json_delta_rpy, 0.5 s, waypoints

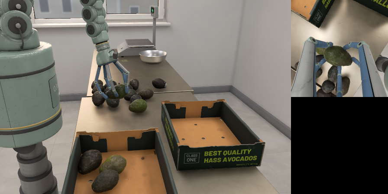R 387 58 118, 25 -21 -94, -85 41 -32, 78, tips 0 -45 191, 29 -10 191, 30 41 191, -23 32 191, -46 -15 192. Camera 349 -975 534, 14 91 -39, 99 -16 0

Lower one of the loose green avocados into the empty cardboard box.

{"arm": {"position": {"x": 152.9, "y": -114.9, "z": 18.3}, "rotation": {"roll": 2.9, "pitch": -11.4, "yaw": -26.4}, "grip": 0.35, "thumb": {"thumb_x": 0.0, "thumb_y": 8.6, "thumb_z": -1.2}, "index": {"index_x": -12.3, "index_y": 4.4, "index_z": -3.2}, "middle": {"middle_x": -7.7, "middle_y": -11.2, "middle_z": -1.7}, "ring": {"ring_x": 8.8, "ring_y": -12.3, "ring_z": -3.0}, "little": {"little_x": 13.9, "little_y": 4.3, "little_z": -1.9}}}
